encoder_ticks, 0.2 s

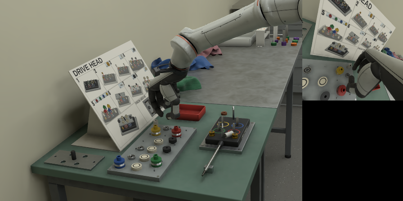R joints 34 18 95 -25 41 12, 599 -382 58, -5 4 -100, 67 -74 -6, 11, tips 24 43 155, 25 90 157, 9 61 105, -14 57 93, -31 56 85. Torso joints 357. Base. Camera 444 875 599, 15 -93 -35, -99 -12 -9
2439,2255,3125,1766,2514,2185,11,24,43,155,25,90,157,9,61,105,-14,57,93,-31,56,85,357,0,0,2048

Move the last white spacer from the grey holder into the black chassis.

2435,2297,3085,1756,2474,2215,11,25,43,155,25,90,157,9,62,105,-14,57,93,-30,56,84,357,0,0,2048
